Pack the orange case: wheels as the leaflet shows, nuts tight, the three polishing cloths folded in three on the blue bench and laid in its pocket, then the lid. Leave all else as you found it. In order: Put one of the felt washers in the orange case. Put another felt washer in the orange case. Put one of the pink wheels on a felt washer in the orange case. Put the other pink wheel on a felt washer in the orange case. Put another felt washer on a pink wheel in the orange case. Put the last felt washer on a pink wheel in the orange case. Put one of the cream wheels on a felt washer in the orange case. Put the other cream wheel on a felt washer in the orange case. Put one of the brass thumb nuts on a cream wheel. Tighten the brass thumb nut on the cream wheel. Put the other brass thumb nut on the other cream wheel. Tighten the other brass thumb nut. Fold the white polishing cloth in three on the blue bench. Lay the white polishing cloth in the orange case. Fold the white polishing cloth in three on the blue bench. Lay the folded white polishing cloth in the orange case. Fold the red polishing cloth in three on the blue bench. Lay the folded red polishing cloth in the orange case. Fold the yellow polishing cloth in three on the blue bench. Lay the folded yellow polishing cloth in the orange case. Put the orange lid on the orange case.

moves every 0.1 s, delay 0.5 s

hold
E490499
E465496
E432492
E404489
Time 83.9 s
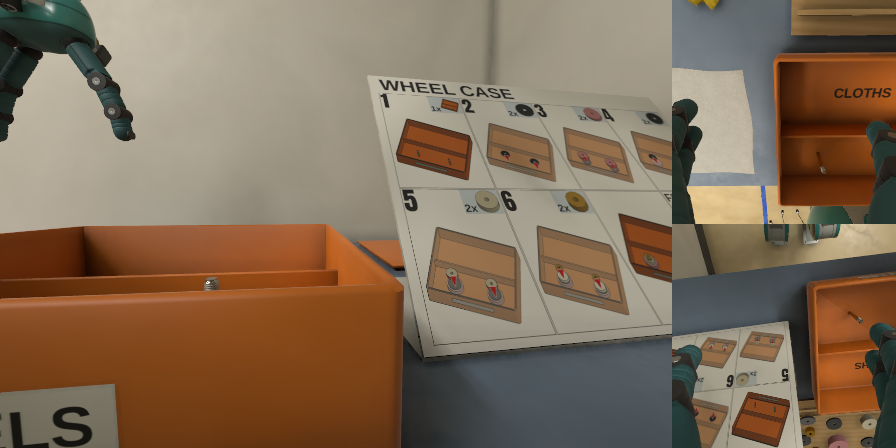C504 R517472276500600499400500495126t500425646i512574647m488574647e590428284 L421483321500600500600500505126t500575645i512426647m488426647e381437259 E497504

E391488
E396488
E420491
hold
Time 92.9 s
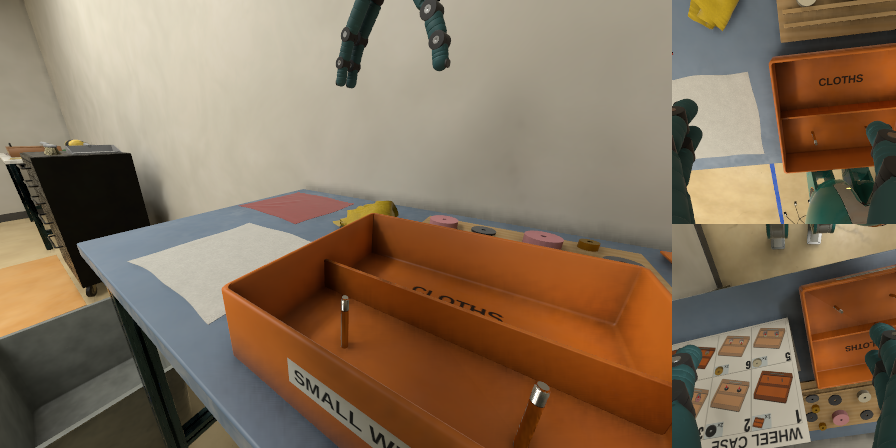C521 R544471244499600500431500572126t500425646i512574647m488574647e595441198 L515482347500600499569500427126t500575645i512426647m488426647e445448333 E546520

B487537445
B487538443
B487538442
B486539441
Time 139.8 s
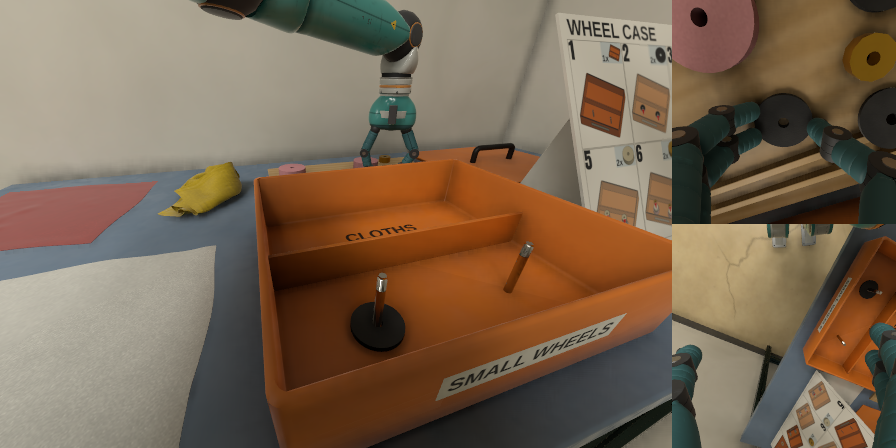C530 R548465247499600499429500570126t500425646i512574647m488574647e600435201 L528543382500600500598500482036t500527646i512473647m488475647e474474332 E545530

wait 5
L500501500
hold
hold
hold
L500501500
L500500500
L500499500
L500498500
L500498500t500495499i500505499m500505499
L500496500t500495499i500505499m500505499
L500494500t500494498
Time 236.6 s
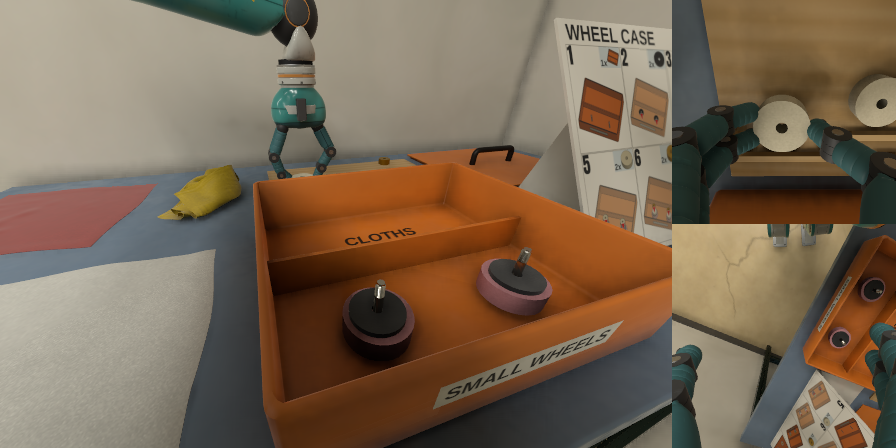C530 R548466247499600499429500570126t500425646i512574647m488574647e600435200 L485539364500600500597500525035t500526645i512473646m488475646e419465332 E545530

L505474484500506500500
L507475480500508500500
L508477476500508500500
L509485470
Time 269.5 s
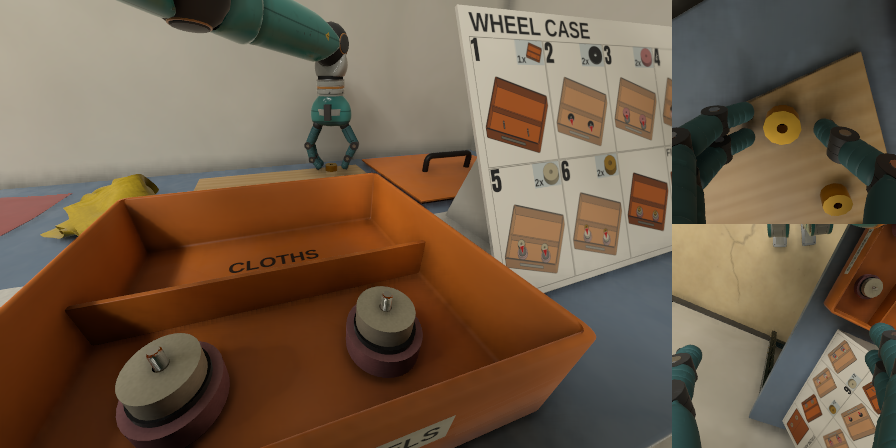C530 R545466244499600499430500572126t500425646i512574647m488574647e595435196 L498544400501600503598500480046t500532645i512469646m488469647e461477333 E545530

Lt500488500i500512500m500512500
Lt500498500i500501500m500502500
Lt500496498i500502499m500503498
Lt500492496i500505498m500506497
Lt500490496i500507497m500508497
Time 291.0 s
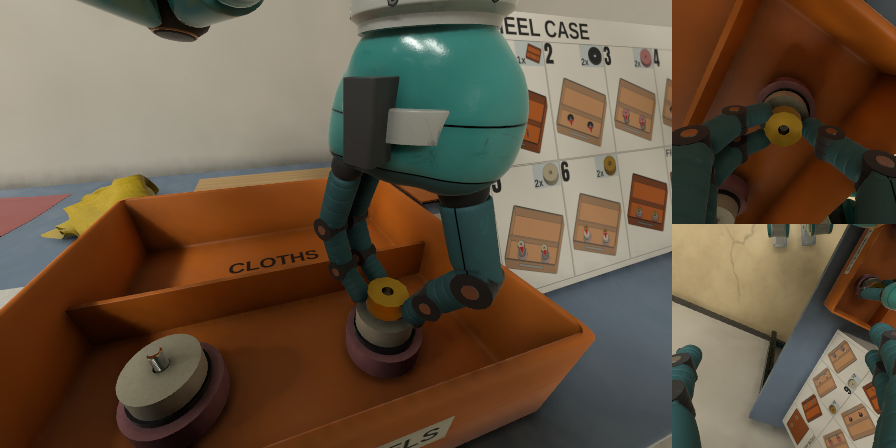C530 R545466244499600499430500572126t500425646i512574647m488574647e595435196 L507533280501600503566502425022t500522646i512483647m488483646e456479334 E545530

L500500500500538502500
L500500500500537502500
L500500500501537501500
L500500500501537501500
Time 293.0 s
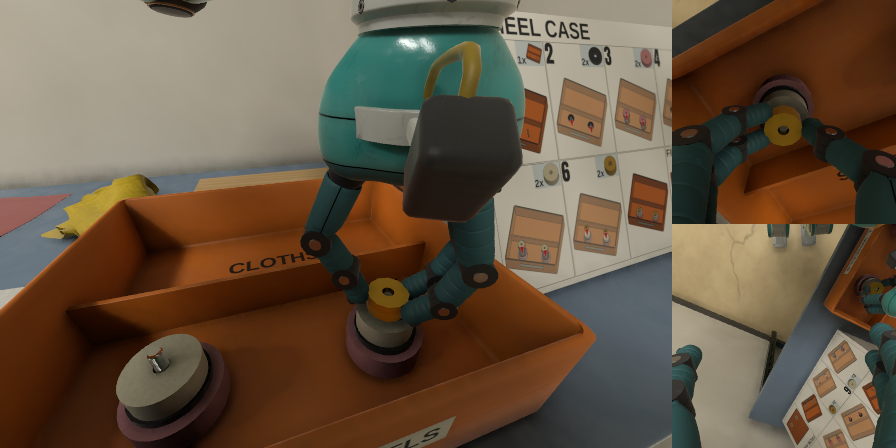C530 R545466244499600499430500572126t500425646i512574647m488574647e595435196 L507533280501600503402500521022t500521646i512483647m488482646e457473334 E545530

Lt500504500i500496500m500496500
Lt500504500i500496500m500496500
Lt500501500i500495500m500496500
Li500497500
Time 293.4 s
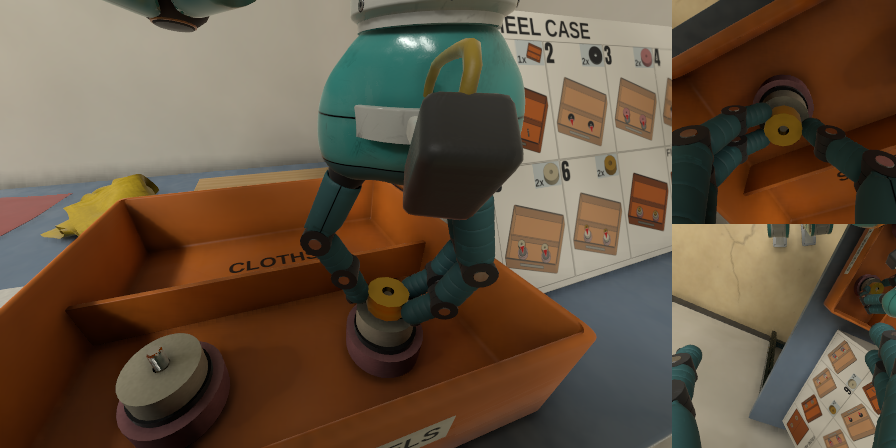C530 R545466244499600499430500572126t500425646i512574647m488574647e595435196 L507533280501600503402500520023t500522646i512482647m488482647e457476334 E545530

hold
hold
hold
Lt500494500i500506500m500505500
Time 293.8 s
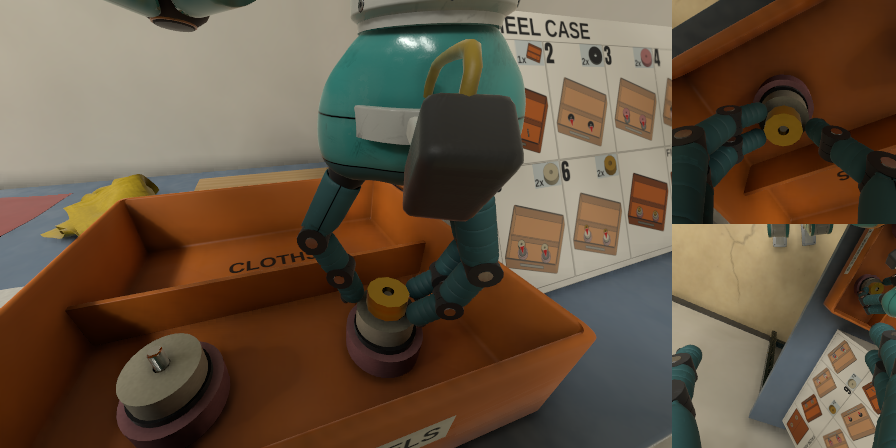C530 R545466244499600499430500572126t500425646i512574647m488574647e595435196 L507533280500600503402500520031t500526646i512478647m488478647e457476334 E545530

hold
Lt500494500i500506500m500505500
Lt500499500i500506500m500505500
Lt500500499i500506500m500505500
Lt500496499i500502499m500501500
Lt500492498i500504498m500503499
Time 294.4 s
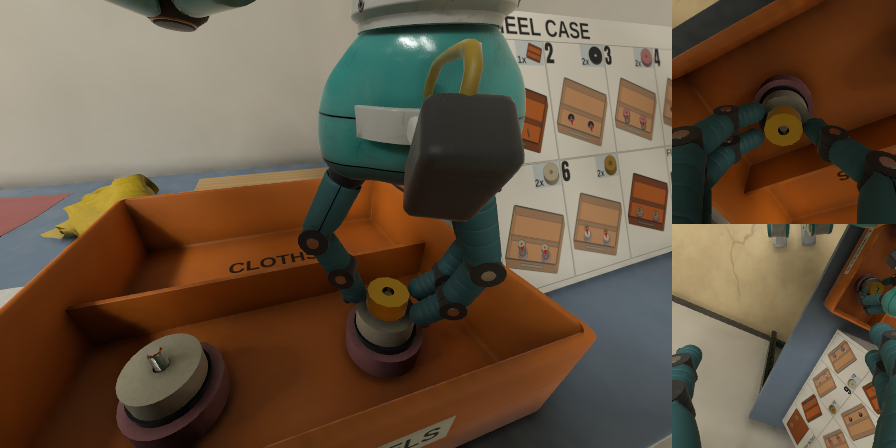C530 R545466244499600499430500572126t500425646i512574647m488574647e595435196 L507533280500600503402500521026t500522646i512480647m488479647e457476334 E545530

Lt500489497i500505497m500504498
hold
hold
hold
hold
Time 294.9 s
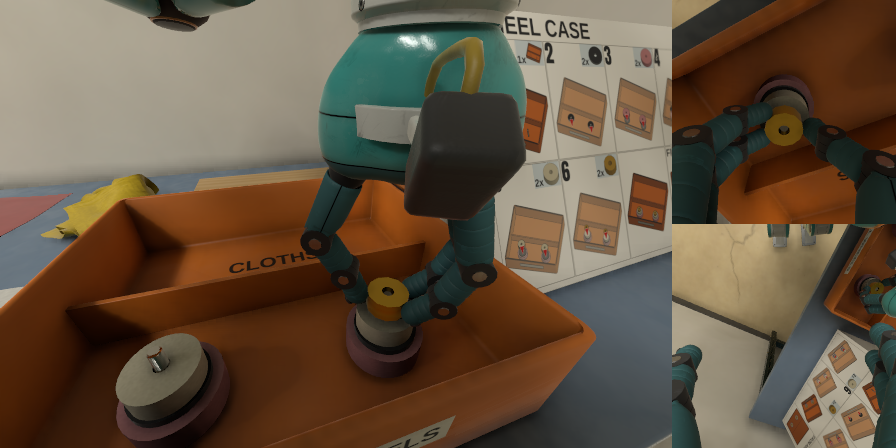C530 R545466244499600499430500572126t500425646i512574647m488574647e595435196 L507533280501600503402500520022t500521646i512482647m488482647e457476334 E545530

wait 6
L500500500t500494498i500504499m500503499
Lt500499500i500501500m500501500
Lt500501500i500499500m500499500
Lt500503500i500498500m500497500
Lt500503500i500496500m500496500
Lt500503500
Lt500501500i500497500
hold
hold
Lt500499499
hold
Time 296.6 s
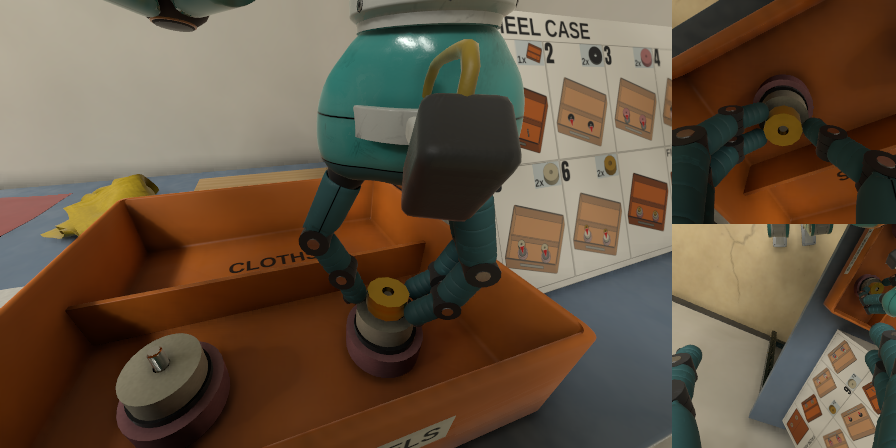C530 R545466244499600499430500572126t500425646i512574647m488574647e595435196 L507533280501600503402500520028t500524646i512479647m488479647e457476334 E545530

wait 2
L500500500500496500500
L500500500500485499500
L500500500500474499500
L500500500499470499500
L500500500499470499500
L500500500500469499500
L500500500500469498500
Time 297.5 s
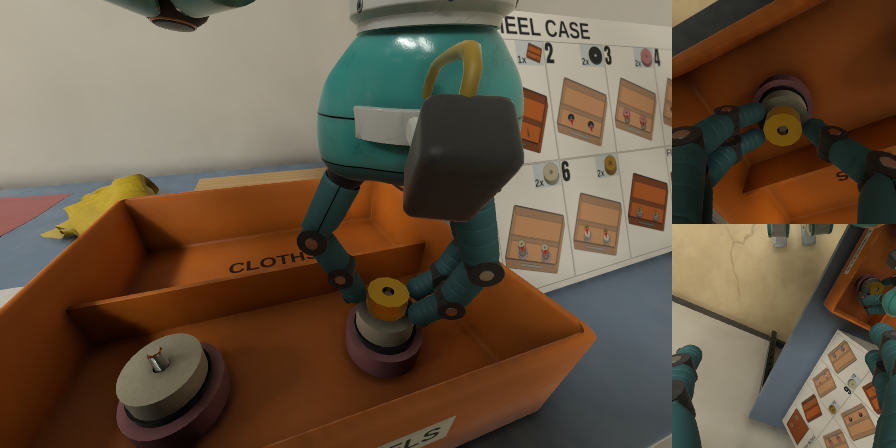C530 R545466244499600499430500572126t500425646i512574647m488574647e595435196 L507533280500600503401500515029t500524645i512477647m488477647e457477334 E545530

L500500500500469498500
L499500500500470499500
L500500500499470499500
L500500500499470499500
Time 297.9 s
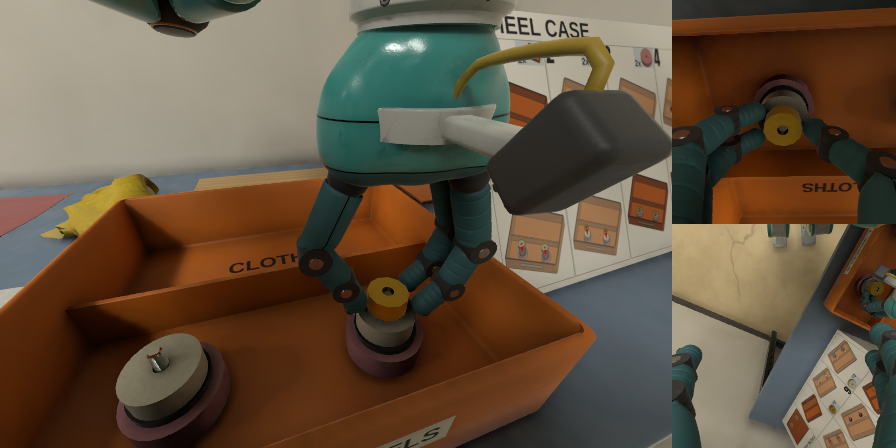C530 R545466244499600499430500572126t500425646i512574647m488574647e595435196 L507533280500600503403501476029t500524645i512477647m488477647e456478334 E545530

L500500500500470499500
L500500500500470498500
L500500500500469498500
L500500500500469499500
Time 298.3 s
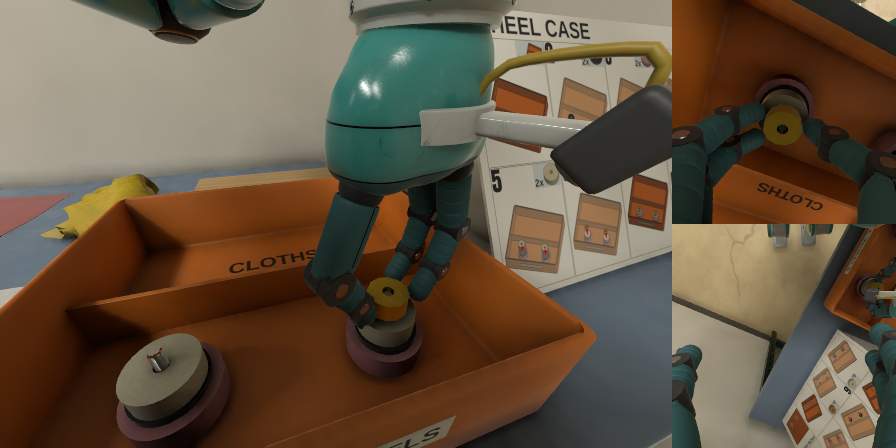C530 R545466244499600499430500572126t500425646i512574647m488574647e595435196 L507533280501600503428503431029t500524645i512477647m488477647e456480334 E545530

L500500500499470499500
L500500500499470499500
L499500500500469499500
L500501500500469498500
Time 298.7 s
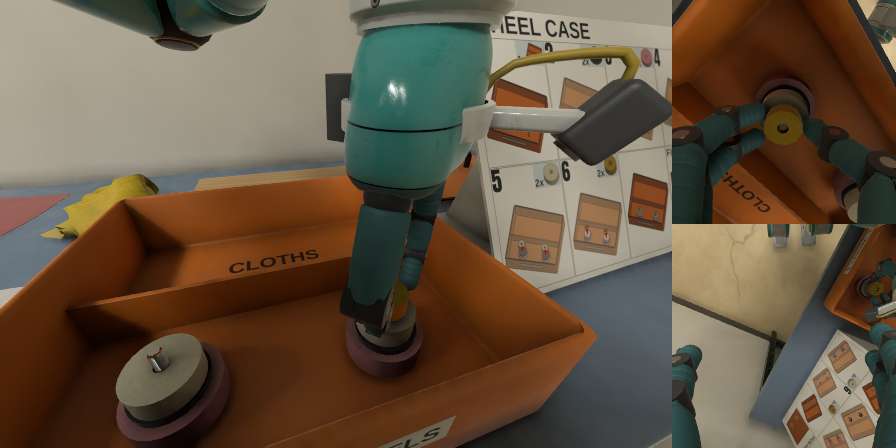C530 R545466244499600499430500572126t500425646i512574647m488574647e595435196 L507533280501600503467503406029t500524645i512477647m488477647e456481333 E545530

L500500500500470498500
L500500500500470499500
L500500500500469499500
L500500500500469499500
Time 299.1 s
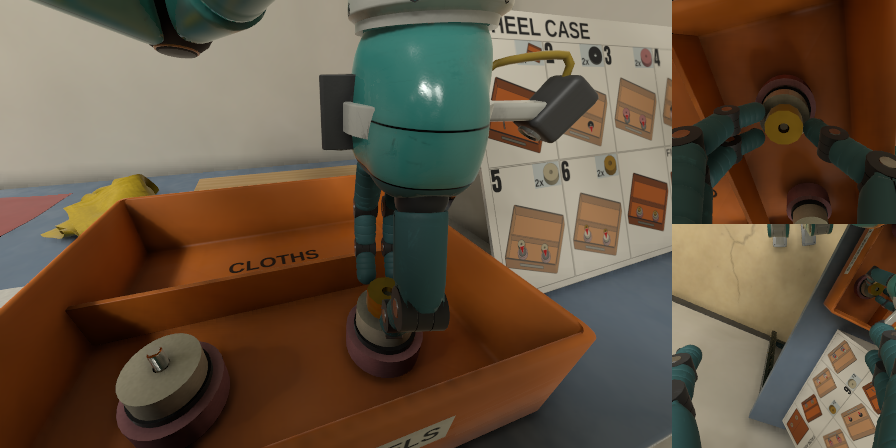C530 R545466244499600499430500572126t500425646i512574647m488574647e595435196 L507533280501600503507503400029t500524645i512477647m488477647e456483333 E545530

L500500500500470498500
L500500500499470498500
L500500500499469499500
L500500500500469499500
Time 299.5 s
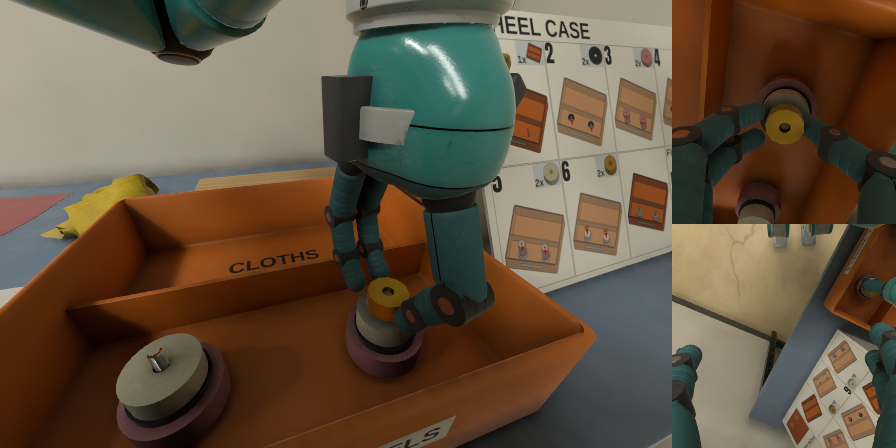C530 R545466244499600499430500572126t500425646i512574647m488574647e595435196 L507533280501600504556503417029t500524645i512477647m488477647e456485333 E545530

L500500500500473499500
L500500501500485499500
hold
L500500500
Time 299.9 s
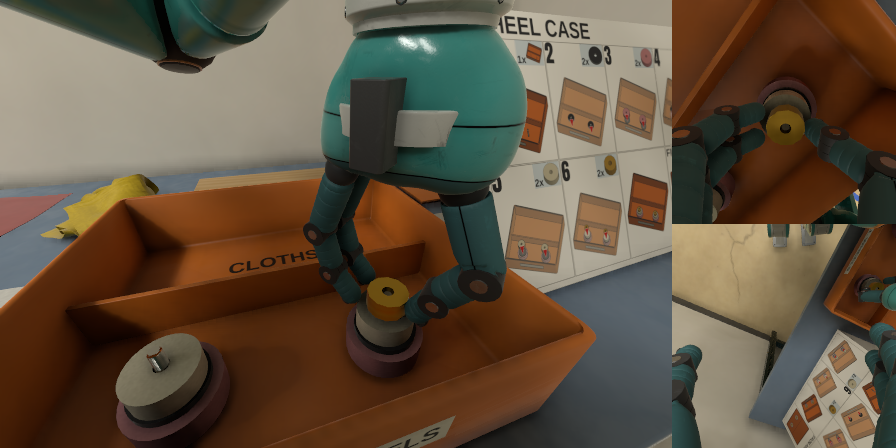C530 R545466244499600499430500572126t500425646i512574647m488574647e595435196 L507533280501600504584501446030t500524645i512477647m488477647e456487332 E545530

Lt500499500
hold
hold
hold
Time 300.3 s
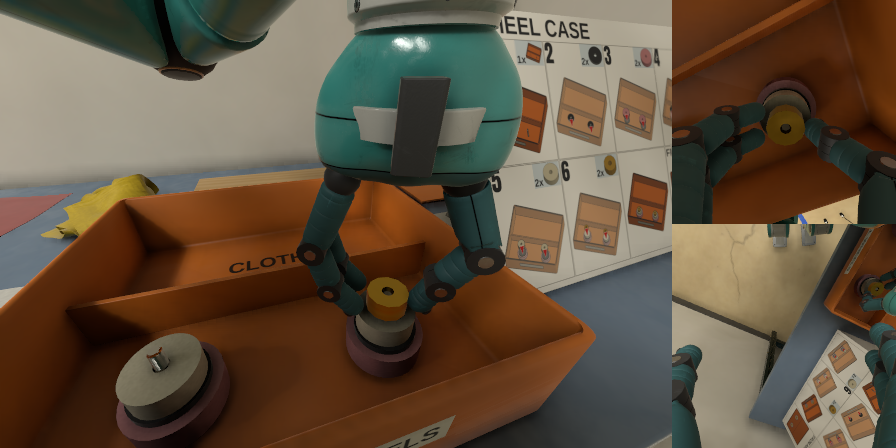C530 R545466244499600499430500572126t500425646i512574647m488574647e595435196 L507533280501600504598500480030t500524645i512477647m488477647e456488332 E545530

Li500506500m500505500
hold
Lt500499500i500506500m500505500
Lt500500499i500506500m500506500
Lt500500499i500506500m500506500
Lt500499500i500501500m500506500
Lt500498500i500503499m500502499
Lt500494499i500505498m500504498
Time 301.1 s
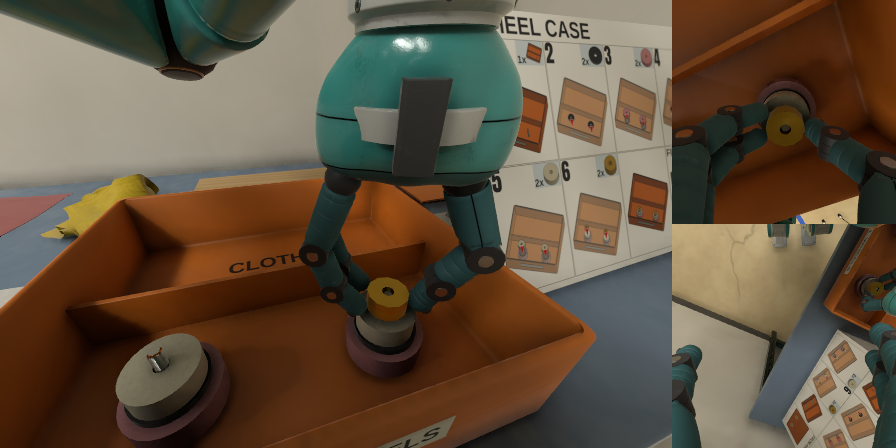C530 R545466244499600499430500572126t500425646i512574647m488574647e595435196 L507533280501600504598500480027t500524646i512481647m488480647e456488332 E545530

Lt500493498i500506497
Lt500492498i500507498m500506498
hold
hold
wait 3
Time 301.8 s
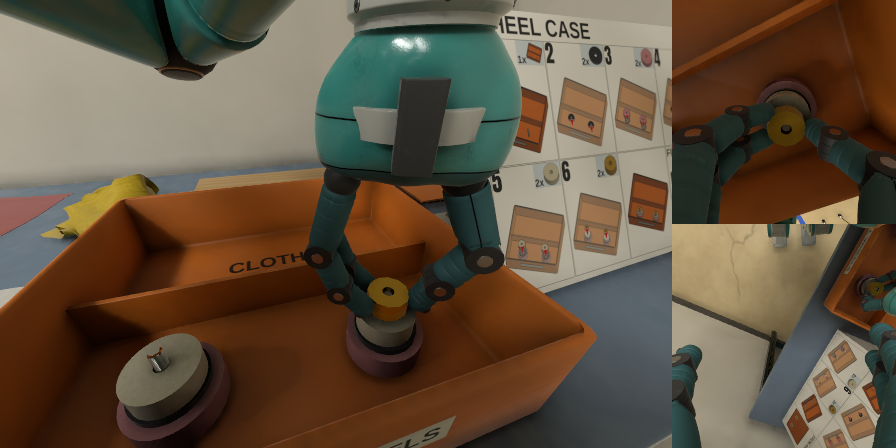C530 R545466244499600499430500572126t500425646i512574647m488574647e595435196 L507533280501600504598500480021t500523645i512485647m488485647e456488332 E545530

L500500500500502500500
L500500500500508501500
L500500500500513501500
L500500500500515500500
L500500500500515500500
L500500500500515501500
L501500500500516501500
L501500500500516501500
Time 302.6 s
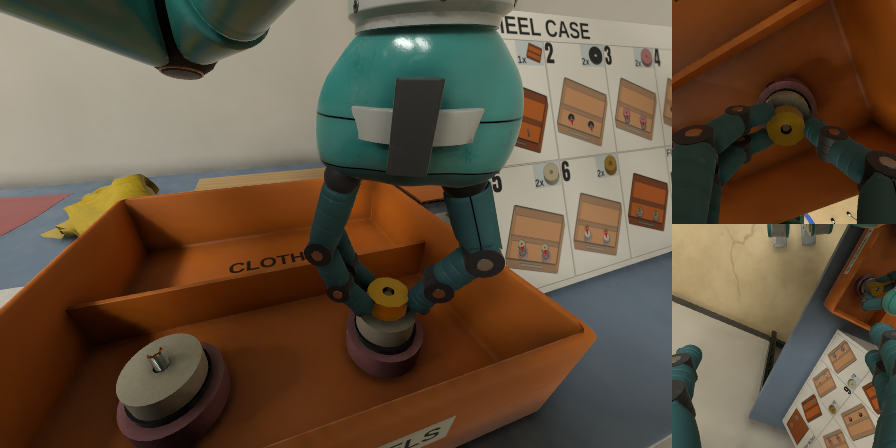C530 R545466244499600499430500572126t500425646i512574647m488574647e595435196 L507533280501600504595501469021t500523645i512485647m488485647e456488332 E545530

L500500500500515501500
L500500500500515500500
L500500499500515500500
L500500499500515501500
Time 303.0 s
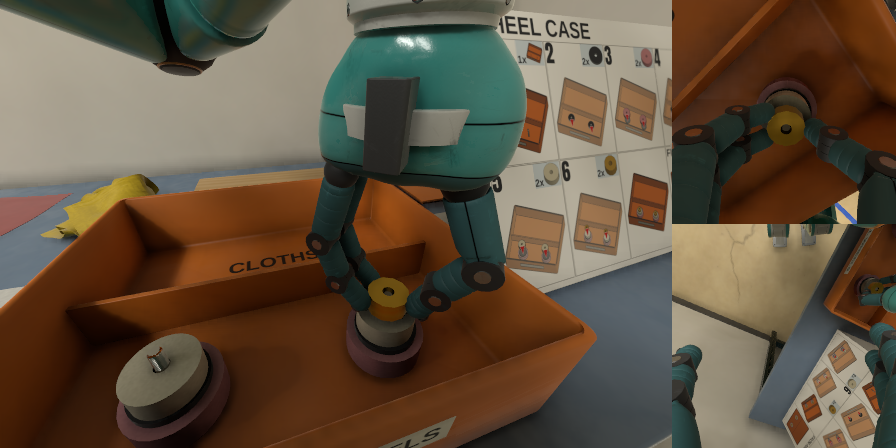C530 R545466244499600499430500572126t500425646i512574647m488574647e595435196 L507533280501600504585501448021t500523645i512485647m488485647e456487332 E545530

L500500499500515501500
L500500500500515501500
L500500500501515501500
L500500500501515501500
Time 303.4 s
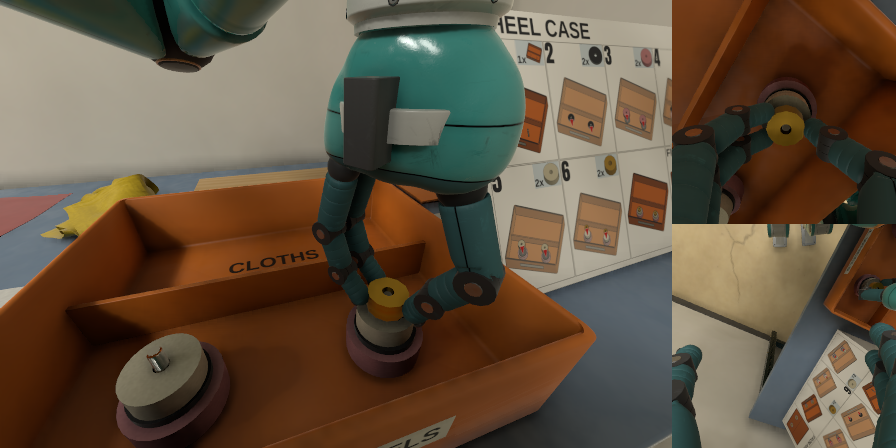C530 R545466244499600499430500572126t500425646i512574647m488574647e595435196 L507533280501600503571501430021t500523645i512484647m488485647e456486333 E545530

L500500500500515500500
L500500500500515500500
L500500500500513501500
L500500500500508501500
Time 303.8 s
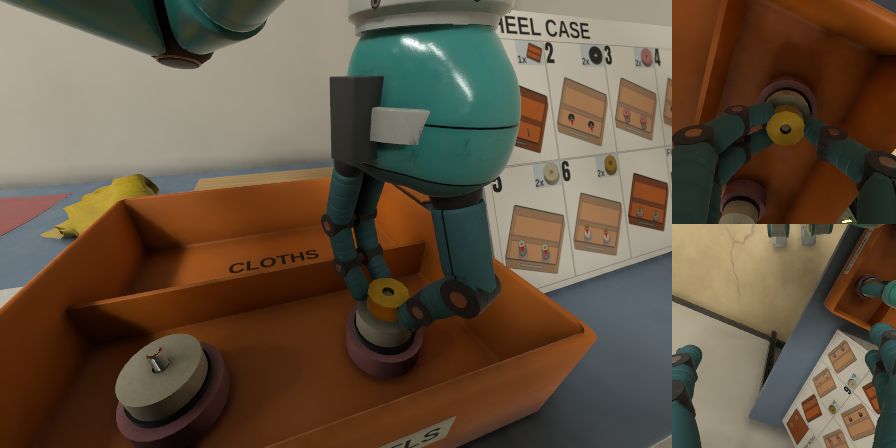C530 R545466244499600499430500572126t500425646i512574647m488574647e595435196 L507533280501600504553503415021t500523645i512484648m488485647e456485333 E545530

hold
hold
L500500500500504500500
L500500500500520501500
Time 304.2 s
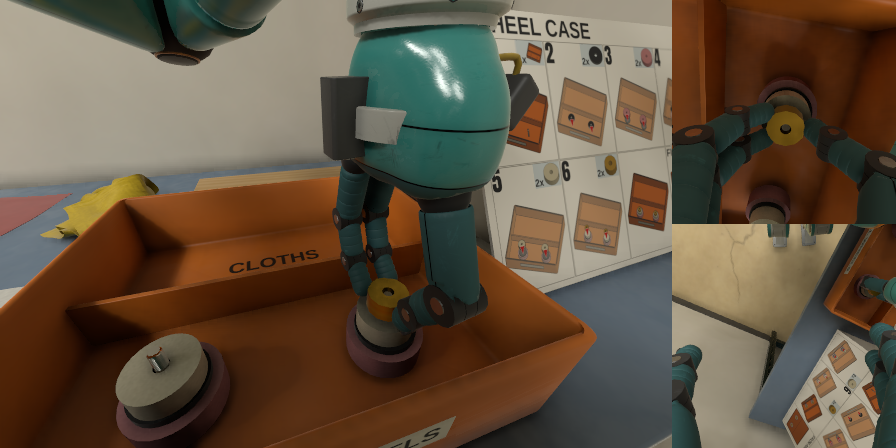C530 R545466244499600499430500572126t500425646i512574647m488574647e595435196 L507533281501600503533503406021t500523645i512484648m488485647e456484333 E545530

L500500500501534502500
L501500500501539502500
L501500499500539502500
L500500500500539502500
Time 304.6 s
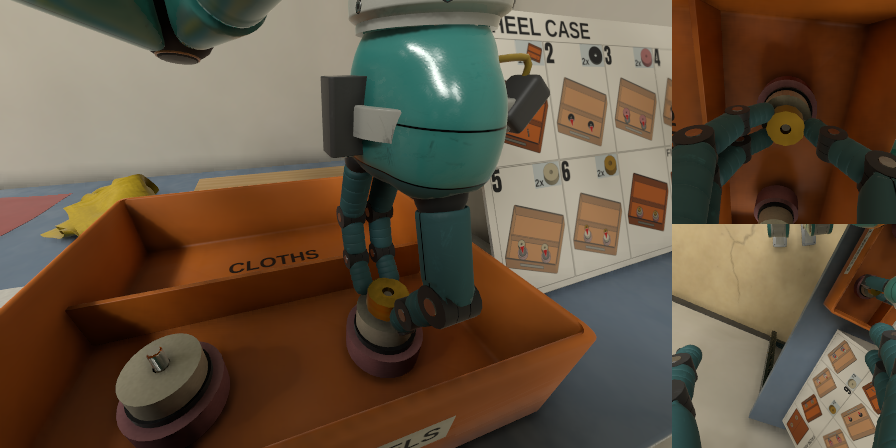C530 R545466244499600499430500572126t500425646i512574647m488574647e595435196 L507533281501600503529503404021t500523645i512484648m488485647e456484333 E545530

L500500500500540501500
L500500499501540501500
L500500499501540502500
L501500499501540502500
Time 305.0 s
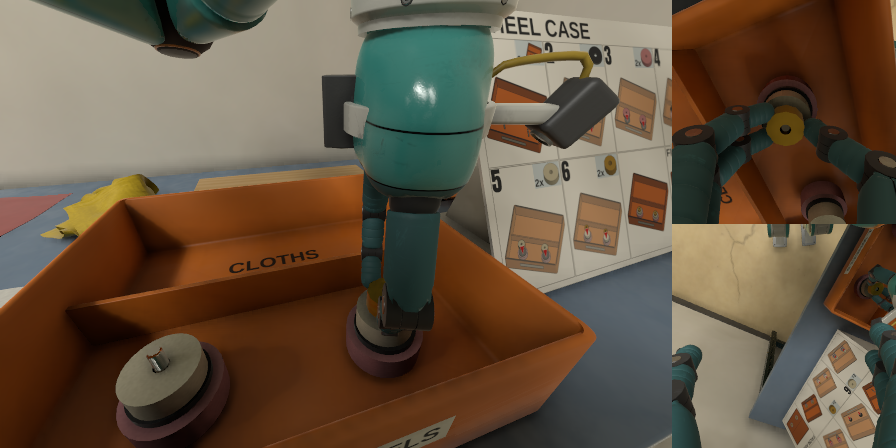C530 R545466244499600499430500572126t500425646i512574647m488574647e595435196 L507533281501600503474503403021t500523645i512484648m488485647e456482333 E545530

L500500499500540502500
L500500500500540502500
L501500500501540502500
L500500500501540502500
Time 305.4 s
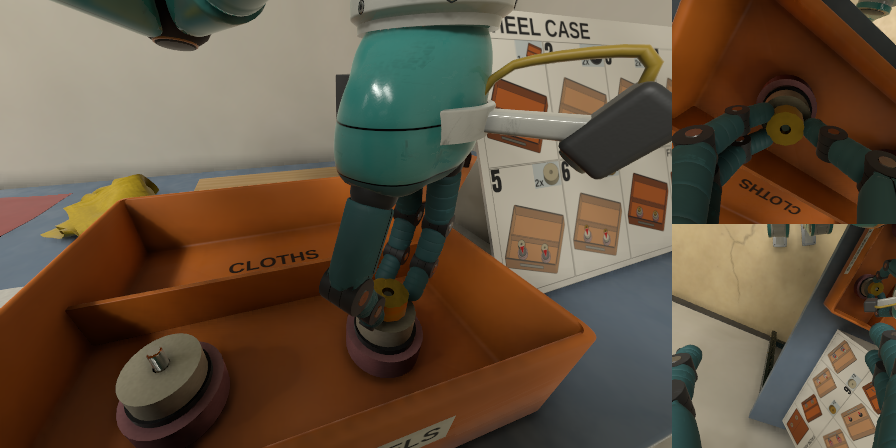C530 R545466244499600499430500572126t500425646i512574647m488574647e595435196 L507533281501600503424503435021t500523645i512484648m488485647e456480333 E545530

L500500499501540502500
L500500500500535501500
L500500500500520501500
hold
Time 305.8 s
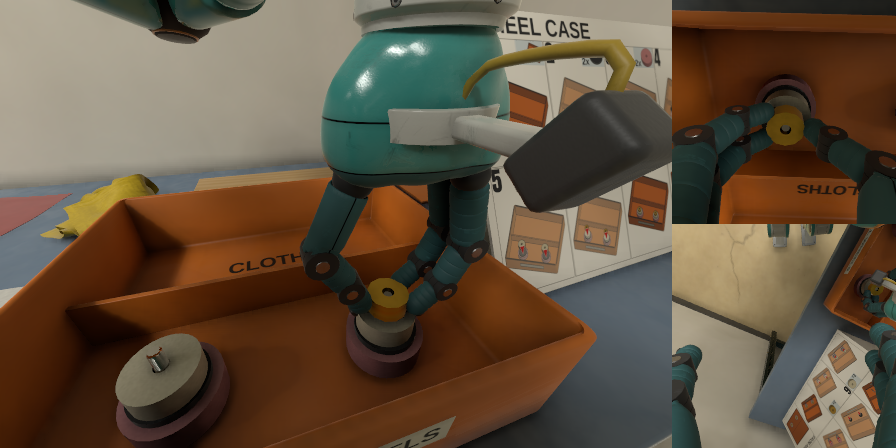C530 R545466244499600499430500572126t500425646i512574647m488574647e595435196 L508533280500600503400501490021t500523645i512485647m488485647e457479334 E545530

hold
L500500500500500500500t500494499i500506498m500505498
Lt500497499i500503499m500502499
Lt500501500i500499500m500499500
